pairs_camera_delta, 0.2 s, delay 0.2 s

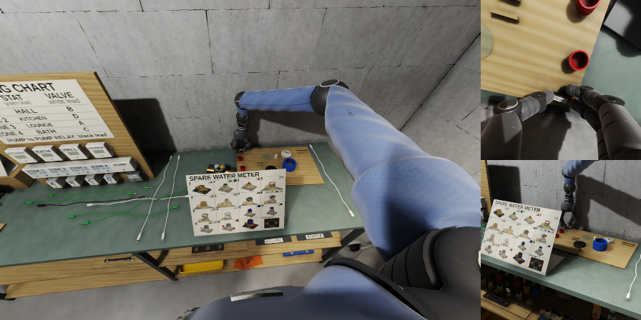R 8 -71 1156, -3 65 76, -97 16 -18, 24, tips 0 -24 176, 15 18 176, -15 27 178. Base. Head -16 46. Camera 824, 0 -69 -72

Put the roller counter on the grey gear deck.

position x=-1 y=-21 z=-22 grip=-15 thumb thumb_x=+0 thumb_y=+6 thumb_z=-2 index index_x=+0 index_y=+0 index_z=+0 middle middle_x=+0 middle_y=-11 middle_z=-3 | base forward=+0 left=+0 turn_left=+0.0 | head pan=+0.1 tilt=+0.0
